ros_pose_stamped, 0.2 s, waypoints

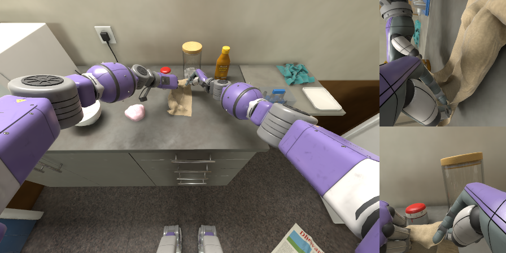R 689 15 964, 28 73 -62, 94 -8 34, 0, tips 9 58 115, 21 30 113, 6 47 63, -10 43 56. L 681 92 944, 71 1 -70, -2 100 -1, 0, tips 16 -40 122, 17 -56 123, 7 -45 63, -10 -43 55. Base. Head 0 54. Camera 93 0 1412, 58 0 -81, 0 -100 0
right_pose: {position: {x: 0.6888, y: 0.0146, z: 0.9639}, orientation: {x: -0.612, y: -0.660, z: -0.406, w: 0.160}}
right_gripper: {position: 0.0000}
right_thumb: {thumb_x: 0.0089, thumb_y: 0.0577, thumb_z: 0.1154}
right_index: {index_x: 0.0209, index_y: 0.0305, index_z: 0.1134}
right_middle: {middle_x: 0.0062, middle_y: 0.0468, middle_z: 0.0634}
right_ring: {ring_x: -0.0098, ring_y: 0.0427, ring_z: 0.0560}
left_pose: {position: {x: 0.6811, y: 0.0920, z: 0.9439}, orientation: {x: -0.008, y: 0.922, z: 0.000, w: 0.387}}
left_gripper: {position: 0.0000}
left_thumb: {thumb_x: 0.0158, thumb_y: -0.0401, thumb_z: 0.1222}
left_index: {index_x: 0.0168, index_y: -0.0556, index_z: 0.1235}
left_middle: {middle_x: 0.0069, middle_y: -0.0446, middle_z: 0.0628}
left_ring: {ring_x: -0.0100, ring_y: -0.0432, ring_z: 0.0554}
base: {forward: 0.0000, left: 0.0000, turn_left: 0.000}
head: {pan: -0.001, tilt: 0.950}

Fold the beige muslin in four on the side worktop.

right_pose: {position: {x: 0.6893, y: 0.0150, z: 0.9648}, orientation: {x: -0.617, y: -0.656, z: -0.405, w: 0.159}}
right_thumb: {thumb_x: 0.0174, thumb_y: 0.0682, thumb_z: 0.1096}
right_index: {index_x: 0.0218, index_y: 0.0266, index_z: 0.1106}
right_middle: {middle_x: 0.0065, middle_y: 0.0444, middle_z: 0.0633}
right_ring: {ring_x: -0.0098, ring_y: 0.0419, ring_z: 0.0565}
left_pose: {position: {x: 0.6751, y: 0.0980, z: 0.9579}, orientation: {x: -0.008, y: 0.925, z: -0.001, w: 0.379}}
left_thumb: {thumb_x: 0.0166, thumb_y: -0.0508, thumb_z: 0.1182}
left_index: {index_x: 0.0179, index_y: -0.0460, index_z: 0.1197}
left_middle: {middle_x: 0.0069, middle_y: -0.0446, middle_z: 0.0627}
left_ring: {ring_x: -0.0100, ring_y: -0.0430, ring_z: 0.0556}
base: {forward: -0.0001, left: -0.0007, turn_left: 0.000}
head: {pan: -0.007, tilt: 0.937}
